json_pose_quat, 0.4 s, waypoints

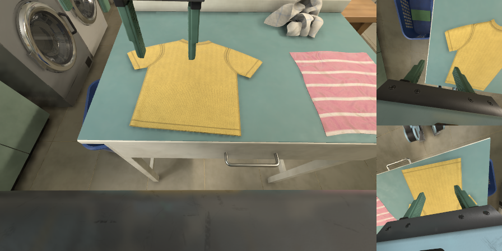R 448 35 974, 0 -1 -100, 6 100 -1, 72. L 589 208 976, 0 0 -100, -6 -100 0, 70. Base. Head 0 62. Camera 225 0 1132, 47 0 -88, 0 -100 0
{"right": {"position": [0.448, 0.035, 0.974], "rotation": [0.001, -0.032, -0.999, 0.004], "gripper": 0.072}, "left": {"position": [0.589, 0.208, 0.976], "rotation": [0.001, -0.999, 0.032, 0.001], "gripper": 0.070}, "base": [0.000, 0.000, 0.000], "head": [-0.002, 1.079]}

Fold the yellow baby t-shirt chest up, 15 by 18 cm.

{"right": {"position": [0.442, 0.089, 0.922], "rotation": [0.002, -0.045, -0.999, 0.002], "gripper": 0.057}, "left": {"position": [0.626, 0.188, 0.921], "rotation": [0.001, -0.999, 0.050, -0.004], "gripper": 0.054}}
